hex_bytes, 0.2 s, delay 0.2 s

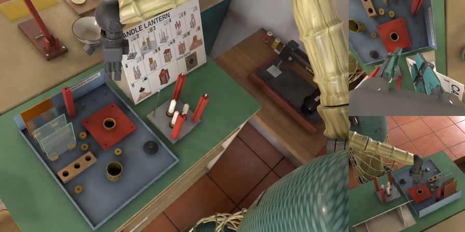R -71 804 643, 1 100 0, -16 0 99, 36. Base. Camera 1056, 14 85 51, 99 -17 0

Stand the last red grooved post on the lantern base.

A368338037FE8085F9A74800800800
